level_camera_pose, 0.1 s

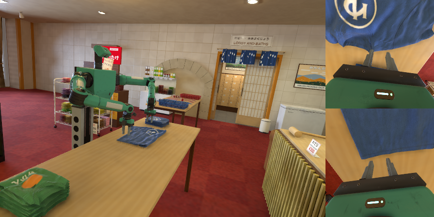R -247 511 1372, -1 100 0, 93 1 -36, 38. L -87 509 1780, 0 100 0, -93 0 36, 37. Base. Camera 593, 2 20 98, 100 -10 0
R438628593499600500593501464038 L478627695500600500407500536037 B500500500

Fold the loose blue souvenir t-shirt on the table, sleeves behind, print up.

R438629593 L478628695
